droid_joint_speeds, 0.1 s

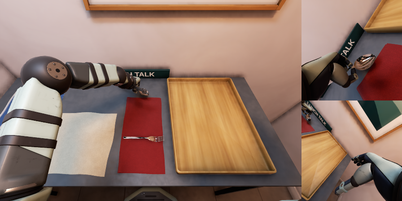R joints 163 -3 -87 110 -75 -33 -20, 325 -448 398, 0 0 -100, 100 0 0, 81, tips 13 -10 103, 18 89 104, 3 90 105, -11 90 102. L joints 109 6 34 76 22 5 -24, 641 73 70, 4 -1 -100, -98 21 -4, 0, tips 14 -33 90, 16 -42 91, 5 -36 57, -9 -35 50. Torso joints 774. Base. Head 0 53. Camera 126 0 652, 61 0 -79, 0 -100 0

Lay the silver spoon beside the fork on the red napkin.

[0.00, 0.00, 0.00, 0.00, 0.00, 0.00, 0.00, 0.00, 0.000, 0.000, 0.000, 0.000, 0.000, 0.000, 0.000, 0.000, 0.000, 0.000, 0.000, 0.000, 0.22, -0.01, 0.14, 0.86, 0.39, 0.63, 0.64, 1.00, 0.000, 0.000, 0.000, 0.000, 0.000, 0.000, 0.000, 0.000, 0.000, 0.000, 0.000, 0.000, 0.000, 0.000, 0.000, 0.00, 0.00, 0.00]
